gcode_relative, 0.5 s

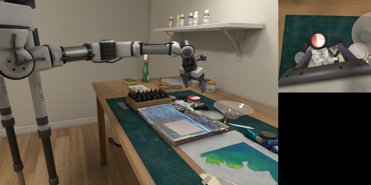R 744 578 102, 19 41 -89, 89 -46 -2, 87. Camera 846 -359 350, -39 87 -29, 91 41 1

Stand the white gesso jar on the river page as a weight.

G91 G1 X-0.8 Y54.1 Z-25.4 A5.3 B-4.1 C2.8 S84.0
